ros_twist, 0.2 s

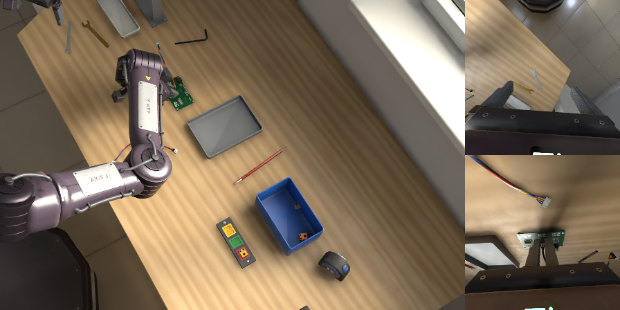R 617 -291 728, 37 -33 -87, 61 79 -4, 9. L 610 63 893, 0 0 -100, 0 100 0, 110. Camera -141 -678 2323, 38 10 -92, 37 -93 5

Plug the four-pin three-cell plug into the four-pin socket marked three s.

right_twist: {linear: {x: -0.006, y: 0.003, z: -0.018}, angular: {x: 0.00, y: 0.00, z: 0.00}}
right_gripper: {position: 0.007}
left_twist: {linear: {x: -0.002, y: 0.002, z: 0.001}, angular: {x: 0.00, y: 0.00, z: 0.00}}
left_gripper: {position: 0.110}
